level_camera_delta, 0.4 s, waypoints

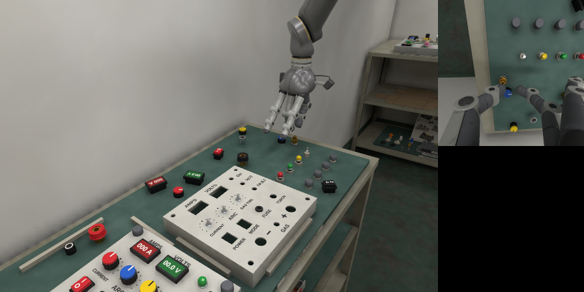R 223 401 873, -3 100 -5, -68 -6 -73, 20, tips 0 -23 176, 30 116 165, 0 20 178, -30 116 165. Base. Camera 501, -2 48 88, 100 5 0

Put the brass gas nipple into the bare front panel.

R506525519502497501499t500500499i500507495m500500500r500507495 B500500499
